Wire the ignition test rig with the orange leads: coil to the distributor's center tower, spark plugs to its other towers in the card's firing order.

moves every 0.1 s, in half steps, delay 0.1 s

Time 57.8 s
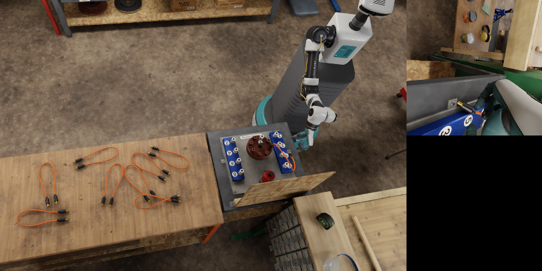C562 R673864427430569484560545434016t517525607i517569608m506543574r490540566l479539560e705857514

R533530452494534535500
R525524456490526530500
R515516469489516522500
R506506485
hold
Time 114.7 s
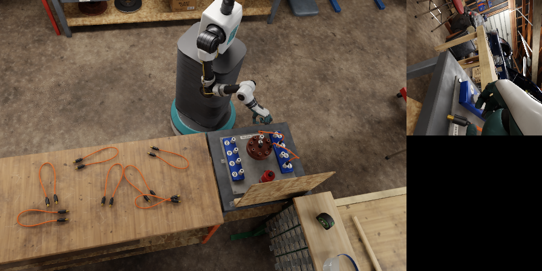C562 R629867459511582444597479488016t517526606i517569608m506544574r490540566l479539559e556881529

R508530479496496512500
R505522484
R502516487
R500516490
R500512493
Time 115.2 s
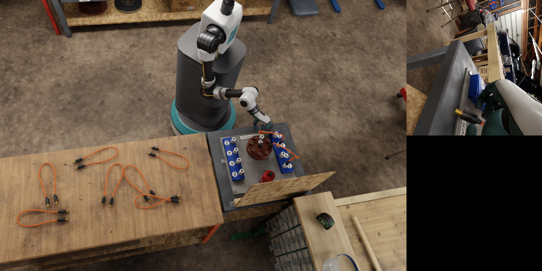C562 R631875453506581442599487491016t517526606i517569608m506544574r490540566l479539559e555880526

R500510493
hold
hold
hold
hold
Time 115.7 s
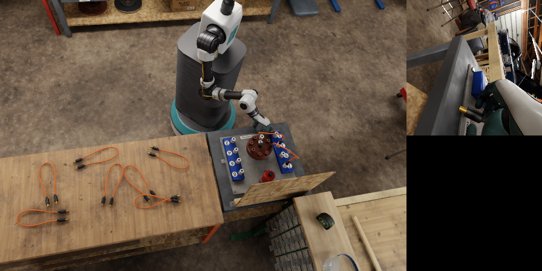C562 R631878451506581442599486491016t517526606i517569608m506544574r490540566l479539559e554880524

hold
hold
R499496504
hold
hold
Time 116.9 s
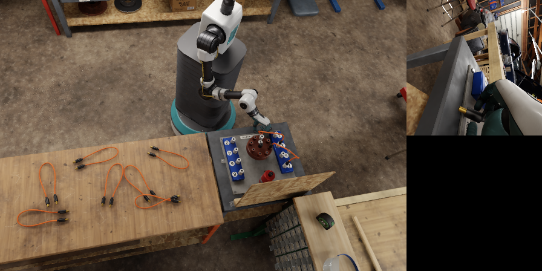C562 R631877451506581442599486491010t517529606i518564608m506544574r490540566l479539559e554880525

Rt500498500i500495500
Rt499497500i500495500
Rt500506498i501494497
R499486502t502520491i504484489m500500498r500500498l500501498
R499476502t504530482i506477480m500500497r500500497l501500497
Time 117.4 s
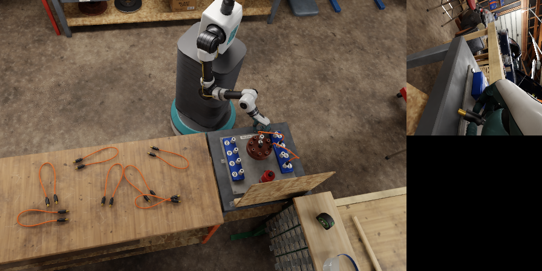C562 R631877451506581442599486491006t517530606i519557607m507544574r490540566l479539559e554880525

Rt505530480i507475478m500500497l501500497
R500490503t504531479i507473477m500500497r500500497l501500497
Rt504530479i507472477m500500497r500500497
Rm500500497l500500498
Ri508470475m500500497r500500497l500500498
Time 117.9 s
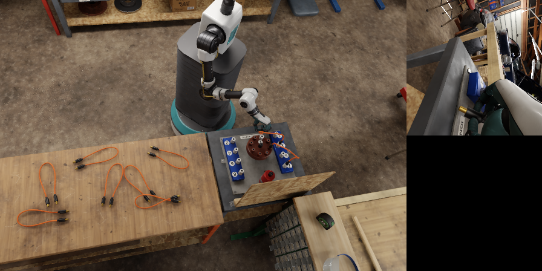C562 R630875451506581442599486491002t518535605i518559607m507544569r490540561l479539555e555880524

hold
Rm500500497r500501497l500501498
R499490504499498502500
R496472505499494504500m500500497
R495454504498486506500m500501498r499501499l500501499
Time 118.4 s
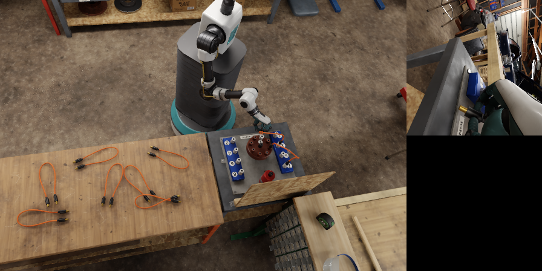C562 R630874452506581442599487492001t518535605i518560608m507544565r491541557l479540552e555880524

R490446503496474512500
R486446502495464516500
R486448499497458518500r500501499l500501499
R488450496497456515500
R490450493497456515500
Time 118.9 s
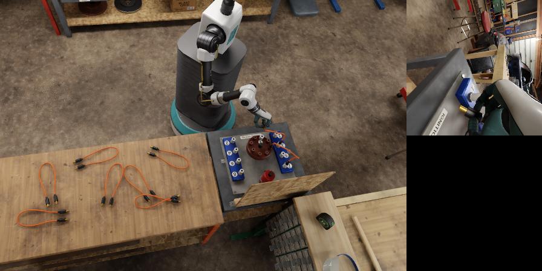C562 R628861451512580442598499520002t518535605i518560608m507545563r490542556l478541551e551874507

R490450490496456512500
R491450486497454508500
R490454483498454503500
R492454477497456500500
R493456472496456495500
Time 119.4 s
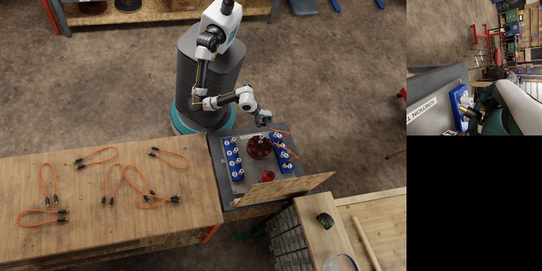C562 R626850447528580447582508556002t518535605i518560608m507545563r490542556l478542551e536855484

R495458466495456489500
R495462459495456484500
R499466454495460479500
R499470450493464475500
R502474450491468469500
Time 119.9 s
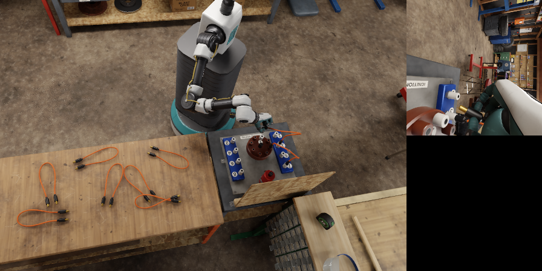C562 R626840436559571460554503584002t518535605i518560608m507545563r490542556l478542551e527836472

R502480447489472465500
R504484444488476462500
R507490443487480461500
R508494444485486459500
R510498443483492458500
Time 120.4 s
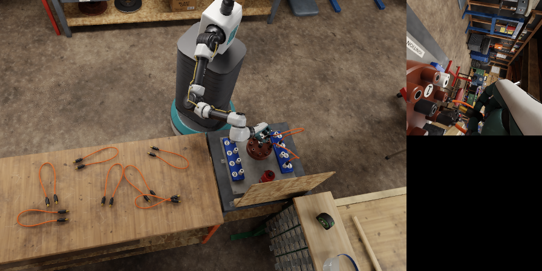C562 R628836422583546468537497593002t518535605i518560608m507545563r490542556l478542551e530834471

R511504444482494460500
R509512454486496468500
R506522475493498480500
R503526492496500492500
R499524502
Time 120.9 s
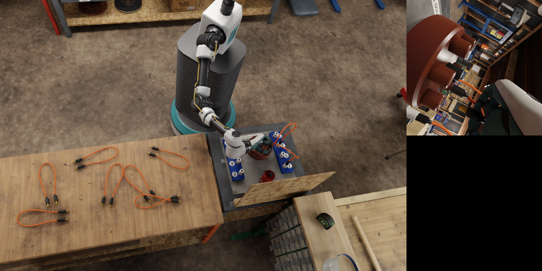C562 R631839410593518469532497595002t518535605i518560608m507545563r490542556l478542551e539835470

R499516504t503527480i508469474r500501500
R499506504
hold
hold
hold
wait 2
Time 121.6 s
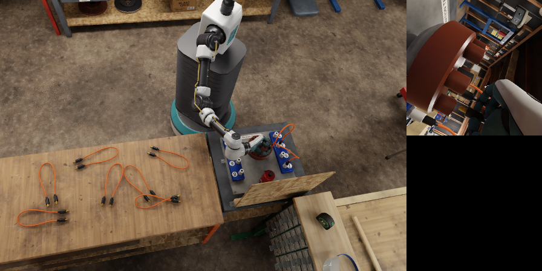C562 R631842410593518468533498595002t518535605i518560608m507545563r490543556l478542550e540836471

hold
R498494503
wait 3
R500500503499500504500
R500504503497500510500
R500506503498500513500
R499506502498500513500
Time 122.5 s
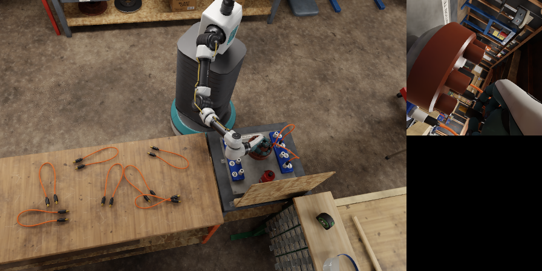C562 R631843410593521468533499595002t518535605i518560608m507545563r490543556l478542550e540836471

R499508502499500509500
R499510504
R501508506
R499506504
hold
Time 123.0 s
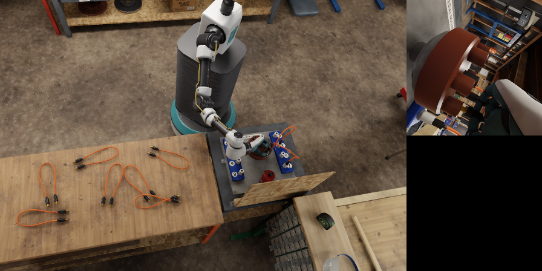C562 R630846410591526468533502595002t518535605i518560608m507545563r490543556l478542550e541836471

hold
hold
R502508501502500501500
R500514500503500502500
R500518500
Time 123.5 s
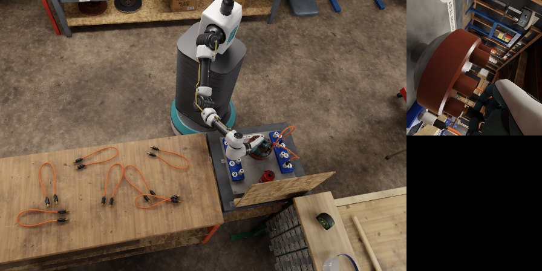C562 R630847410591527468532502595002t517536605i518560608m507545563r490543556l478542550e542836471

R500516500
hold
hold
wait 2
R500518497500502503500
R501524496
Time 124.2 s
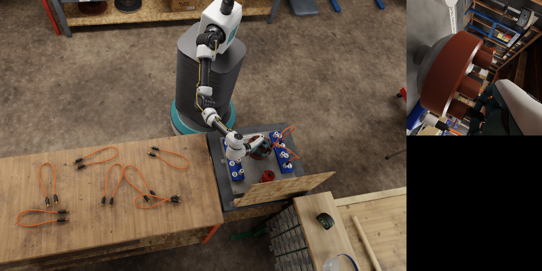C562 R630848410591527469532501595002t516536605i518560608m507545563r490543556l478542550e543836471

R501528496502500504500t506527479i508469475
R500530493
hold
R501526496
hold
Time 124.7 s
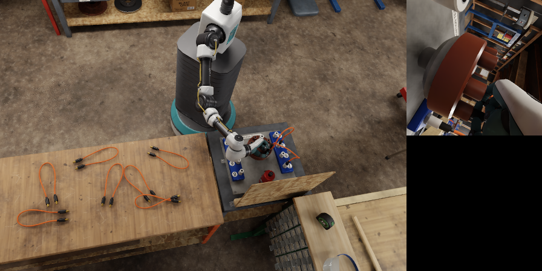C562 R630850409591529469532501595001t514538604i518562607m507545563r490543556l478542550e545836471

hold
R500510500
R500502503500500500500
R501492506
R500484507500500497500
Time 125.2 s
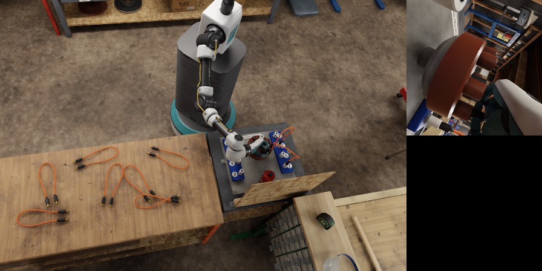C562 R630850409591529469532500595001t515537604i518562607m507545563r490543556l478542550e545836471

R500484507
R500484507497500498500
hold
hold
hold
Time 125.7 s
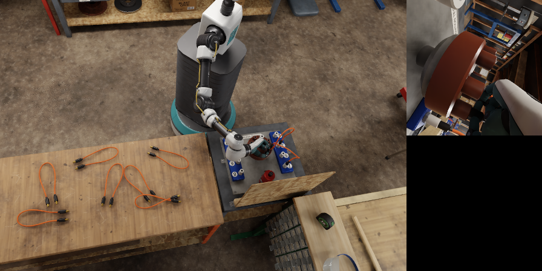C562 R630849409591528469532501595001t518537605i518561607m507545563r490543556l478542550e542837471

R501492506t502515491i504482490
R499496504t499500500i500499500
R501496506t500498500i500502500
R500496507t500496501i500504500
R493496510t499491501i499508499m500499503r500499502l500499501
R482494511t499490502i499509500m500499507r500500504l501498505
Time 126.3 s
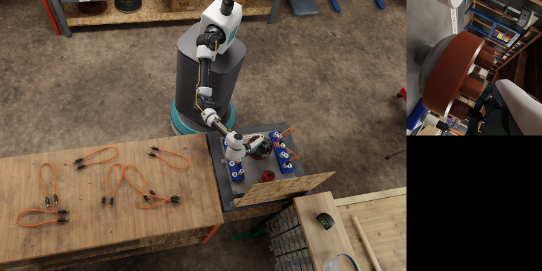C562 R630848410591527469532501595005t518534605i518563607m507545563r490543556l478542550e542837471

R468488514t499492500i499505500m500498507r500499505l500499504
R458482517t500498500i500500501m500500506r500499503l501498504
R455478517m500500505r500497504l500499504
R460478518i500498500l501499504
R475484511t500501500r500499503
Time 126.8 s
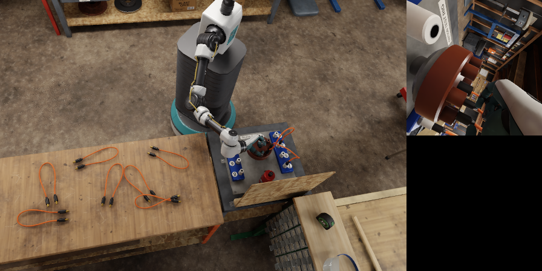C562 R623845413591527469532501595017t517524606i517570608m507544572r490541562l479539556e531835471

Rr500500502
R500498503r500500502l500500501
hold
hold
hold
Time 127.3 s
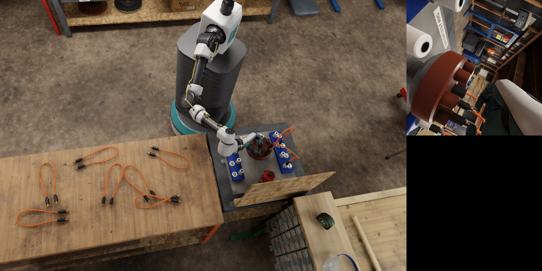C562 R620844414591528469532501595016t517525606i517569608m507544574r490540566l479539559e526833471

R472496512t499494500i499506500
R447498518t498486507i498516510
R436496523t498483514i498519516
R448494524t499485515
R471494516
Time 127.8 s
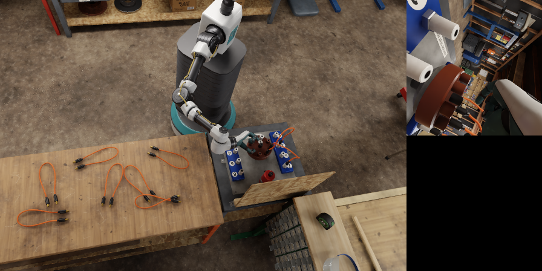C562 R610844417591528468533501595040t515510617i515587621m507544574r490540566l479539559e515826472

R491496509
Rt500499501i500500501
hold
hold
hold
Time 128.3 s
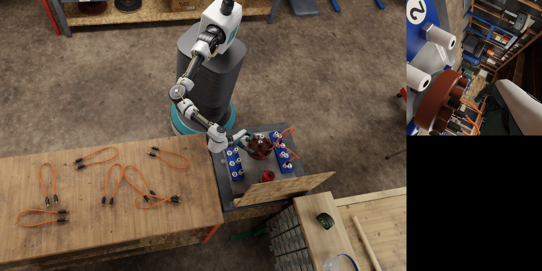C562 R608844418591528469532501595047t515505623i515589624m507544574r490540566l479539559e511821473

R499494504
R499486504e502496501
R499474504e503488502
R498460503e505478504
R499450504e505470504
R499440504e505464504
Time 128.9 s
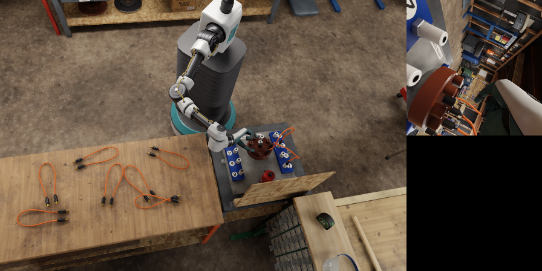C562 R608839418591527469532501595047t515504623i515589624m507544574r490540566l479539559e511818473

R499442504e505464504
R500450503e505466504
R500456503e508470503
R500456503e508468503
R500456503e506466502
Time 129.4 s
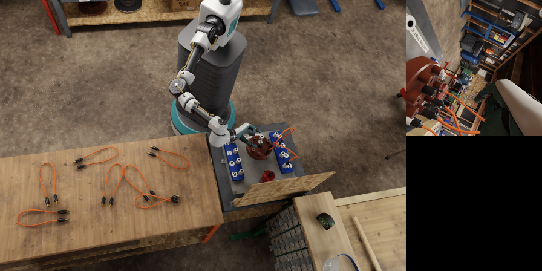C562 R608826418591527469532501595047t515504623i515589624m507544574r490540566l479539559e511808474

R500458503e506466502
R500456503e506466502
R500458503e506466502
R500458503e506464502
R500458503e506462502
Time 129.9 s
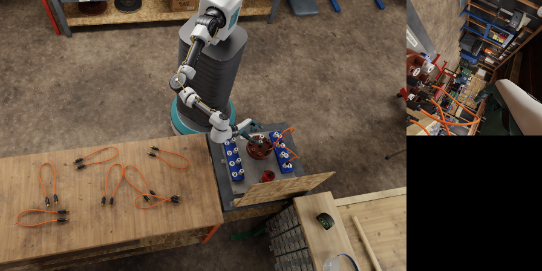C562 R608815418591527469532501595047t515504623i515589624m507544574r490540566l479539559e512799474

R499462504e506464502
R499472504e506472502
hold
R500496503
hold
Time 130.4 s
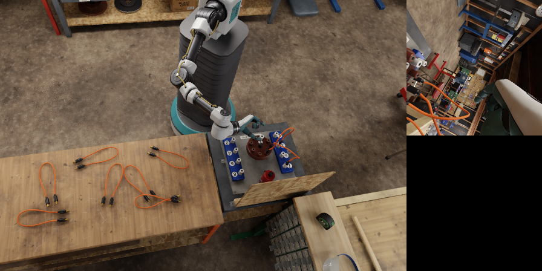C562 R608808418591528469532501595047t515504623i515589624m507544574r490540566l479539559e513791475

hold
hold
hold
hold
B498499501
B496497502
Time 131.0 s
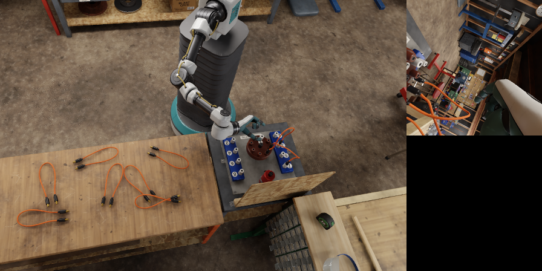C562 R608808418591528469532501595047t515504623i515589624m507544574r490540566l479539559e513791475

B494495503
B493494504
B490493505
B488491506
B486489508
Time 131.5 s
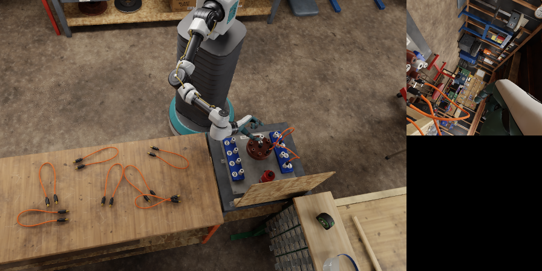C562 R606808418591528470531501595047t515504623i515589624m507544574r490540566l479539559e510791474

B485488509
B483486509
B481485510
B479484512
B478482512
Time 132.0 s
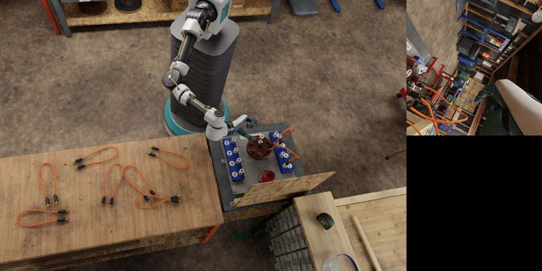C562 R600808419592528473527501596047t515504623i515589624m507544574r490540566l479539559e501791471

B476481513
B475480514
B473479515
B472477516
B471476516
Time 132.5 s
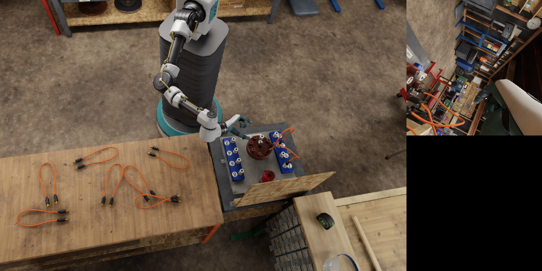C562 R592808419593528478523501597047t515504623i515589624m507544574r490540566l479539559e492791467

B469475517
R500496503 B467474518
B467474518
B467473518
B466473519
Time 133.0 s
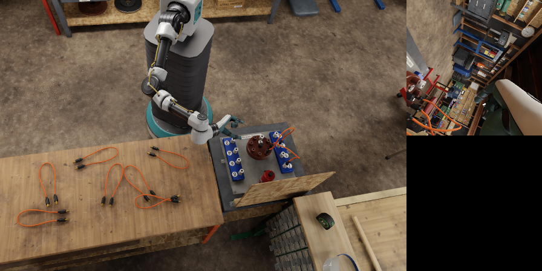C562 R580808419595527484516501599047t515504623i515589624m507544574r490540566l479539559e476791459

B464472520
B464471520
B464470520
B463470520
B462470521
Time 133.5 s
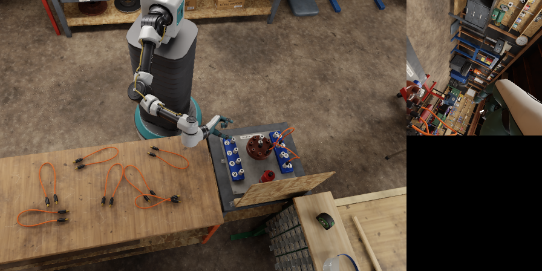C562 R569808419596528491509501600047t515504623i515589624m507544574r490540566l479539559e464791452

B463470520
B463470521
B463470521
B463470521
B462470520
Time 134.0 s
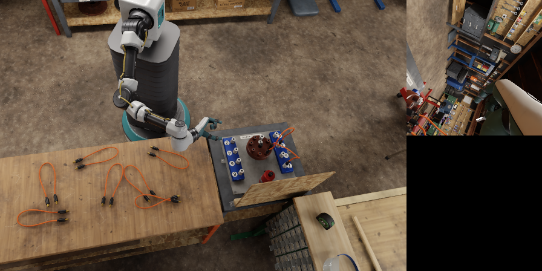C562 R556808417596528499501501600047t515504623i515589624m507544574r490540566l479539559e447791440

B463470520
B464471520
B464471520
B464471520
B466472519
